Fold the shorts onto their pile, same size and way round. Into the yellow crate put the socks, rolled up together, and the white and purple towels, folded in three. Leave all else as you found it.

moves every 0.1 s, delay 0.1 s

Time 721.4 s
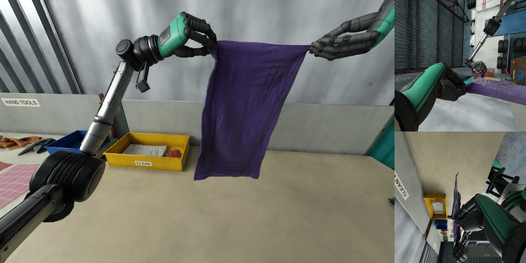C528 R579490347422525557508595469000t514541624i523550626m503550626r487547622l472549610e607496255 L512490352592517537461562569000t514464625i519447626m504450626r487453622l472451610e435553301 E506524

R499498502 L501500502497505506500
R499498502501500500500 L501500504496506508500
R500498503 L502500505495507509500
R500497503 L501500505495508509500
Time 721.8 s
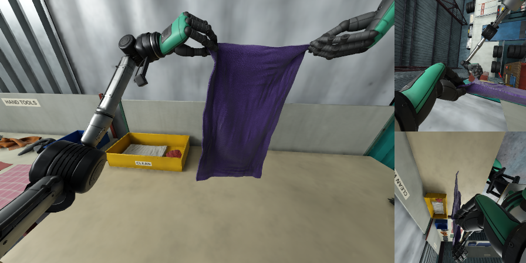C528 R579489348422525557508595470000t514541624i523550626m503550626r487547622l472549610e607496256 L512490354592526529461562568000t514464625i519447626m504450626r487453622l472451610e437547302 E506524

R500497503501500501500 L502500504495508509500
R499497503 L501500504496507509500
R499498502 L501500503497506507500
R499498501 L500500502498504505500
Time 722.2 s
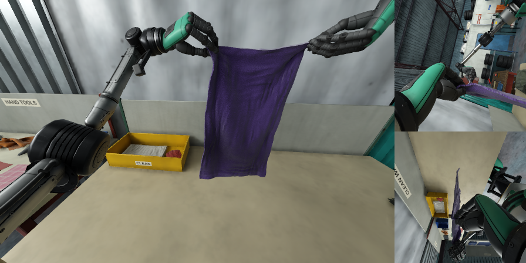C528 R579488349422523557507595471000t514541624i523550626m503550626r487547622l472549610e605496257 L513491355591539516461562569000t514464625i519447626m504450626r487453622l472451610e442536303 E506524

L500500501498502503500
hold
hold
hold
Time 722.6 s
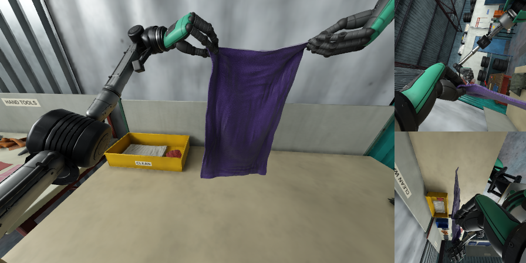C528 R579488349422523557507595471000t514541624i523550626m503550626r487547622l472549610e605496258 L513491355590542513461562568000t514464625i519447626m504450626r487453622l472451610e445531303 E506524

R500502500e502505502 L500501500
R500507501e505517507 L500507500e505511502
R500516502e507531512 L500516501e509523504
R501524502e508541515 L501524502e512533506
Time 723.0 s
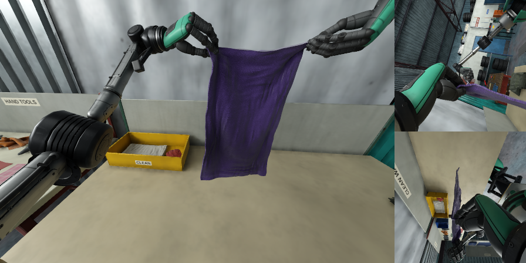C528 R579488349422523558507595471000t514541624i523550626m503550626r487547622l472549610e606497259 L513492355590542513461562568000t514464625i519447626m504450626r487453622l472451610e445531303 E506524

R501530502e509546515 L500529503e511539507
R500528502e507544514 L500528502e510539507
R499525500500500500500e505540513 L499525500e508536507
R499523498e504538513 L499524499e507534507
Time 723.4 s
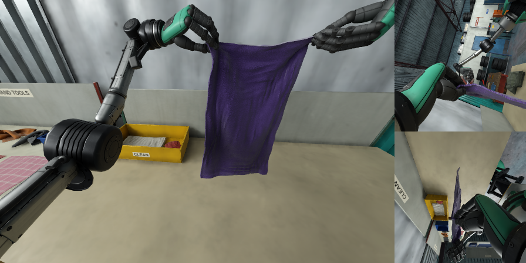C530 R578489346422524558507595471000t514541624i523550626m503550626r487547622l472549610e609503260 L513493352590543513461562568000t514464625i519447626m504450626r487453622l472451610e449535302 E506524

R499523498e503537513 L499522498e507533507
R499522499e502536513 L500522499e507532507
R500522499e501536514 L500521499e507532507
R500517498e499534516 L500518498e508530508
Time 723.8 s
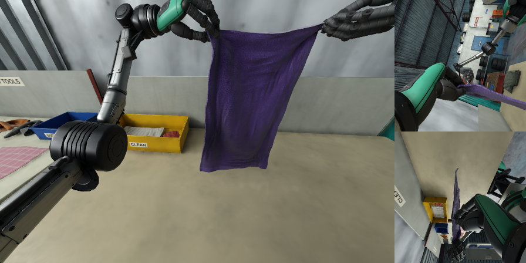C533 R578487341422524557508595471000t514541624i523550626m503550626r487547622l472549610e610507261 L512491347590542513461562568000t514464625i519447626m504450626r487453622l472451610e451537300 E506524

R499511497e495528517 L499510497e507523507
R498502496501500500500e495516512 L499502496e506510504
Re498506505 Le504502500
hold
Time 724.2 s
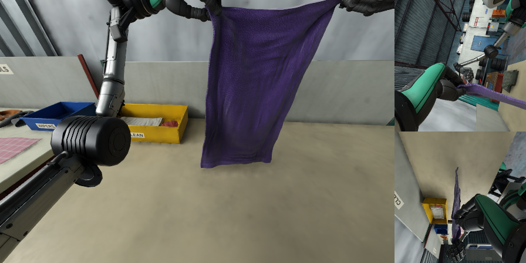C535 R577482336422524558508595471000t514541624i523550626m503550626r487547622l472549610e608510262 L512485342590543513461562568000t514464625i519447626m504450626r488453622l472451610e454537298 E506524

hold
hold
R500501502
hold
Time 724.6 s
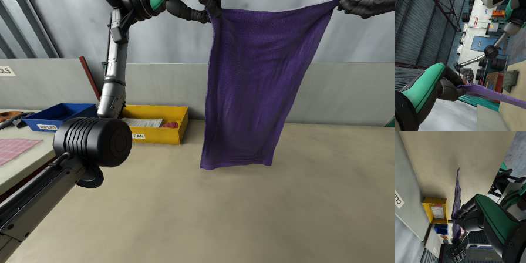C534 R577482337422524558508595471000t514541624i523550626m503550626r487547622l472549610e609511263 L512486342590542513461562568000t514464625i519447626m504450626r487453622l472451610e454538299 E506524

hold
hold
L500499499
hold
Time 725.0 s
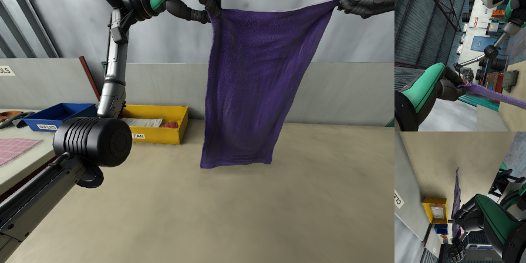C534 R577482337422524558508595471000t514541624i523550626m503550626r487547622l472549610e609511263 L512486342590542513461562568000t514464625i519447626m504450626r487453622l472451610e454538299 E506524

hold
hold
hold
hold
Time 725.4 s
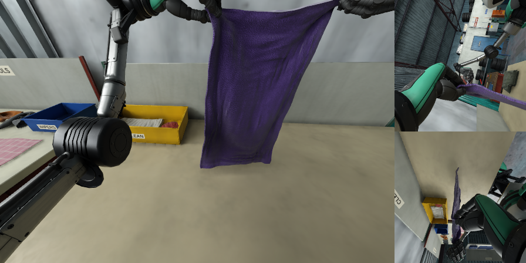C534 R577482337422524558508595471000t514541624i523550626m503550626r487547622l472549610e609511263 L512486342590542513461562568000t514464625i519447626m504450626r487453622l472451610e454538299 E506524

hold
hold
hold
hold
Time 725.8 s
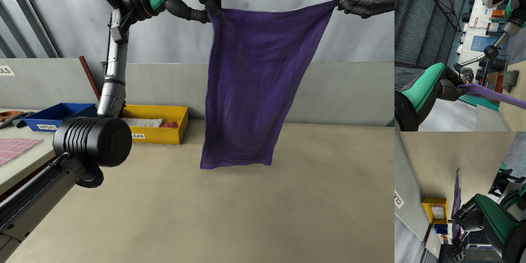C534 R577482337422524558508595471000t514541624i523550626m503550626r487547622l472549610e609511263 L512486342590542513461562568000t514464625i519447626m504450626r487453622l472451610e454538299 E506524

hold
hold
hold
hold
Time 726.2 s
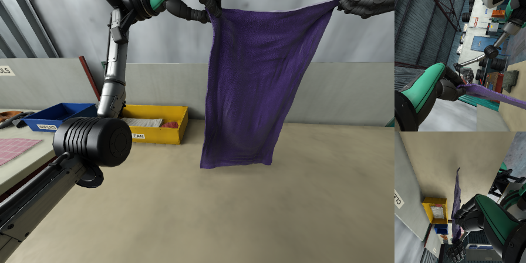C534 R577482337422524558508595471000t514541624i523550626m503550626r487547622l472549610e609511263 L512486342590542513461562568000t514464625i519447626m504450626r487453622l472451610e454538299 E506524

hold
hold
hold
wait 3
Le493501500
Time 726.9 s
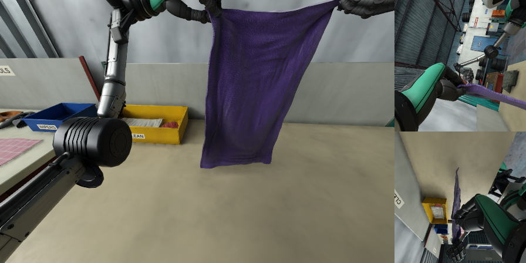C534 R577483337422524558508595471000t514541624i523550626m503550626r487547622l472549610e609511263 L512486342590542513461562568000t514464625i519447626m504450626r487453622l472451610e454538299 E506524

Le483500500
Le476498500
L500500499e474495500
Le475495499
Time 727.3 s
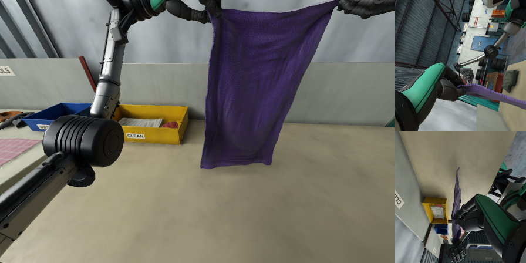C534 R577483337422524558508595471000t514541624i523550626m503550626r487547622l472549610e608511263 L512486342590543513461562568000t514464625i519447626m504450626r487453622l472451610e449537299 E506524

Le476493498
Le477490498
Le478488497
L500500499e479487496
